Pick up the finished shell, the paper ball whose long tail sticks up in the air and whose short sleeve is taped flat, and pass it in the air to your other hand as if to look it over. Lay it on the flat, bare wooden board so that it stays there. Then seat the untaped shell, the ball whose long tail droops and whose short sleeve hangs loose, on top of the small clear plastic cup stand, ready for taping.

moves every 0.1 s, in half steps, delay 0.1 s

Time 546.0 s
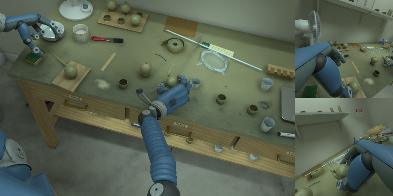C553 R555793495504549587594470513060t526528698i542614700m512614700r481569590e531739328 L401761522562574474455507411110t526493698i542358700m511357700r482436606e332673413

hold
hold
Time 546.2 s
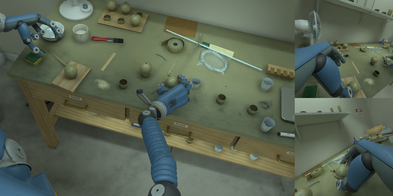C553 R555793495504549587594469513060t527528698i542614700m512614700r481569590e532740328 L401761522562574474455507411110t526493698i542358700m511357700r482436606e332673413

R499494497
R499494497
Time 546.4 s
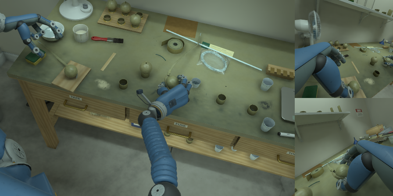C553 R555794495504549587594470513060t527528698i542614700m512614700r481569590e532741328 L401761522562574474455507411110t526493698i542358700m511357700r482436606e332673413

hold
hold
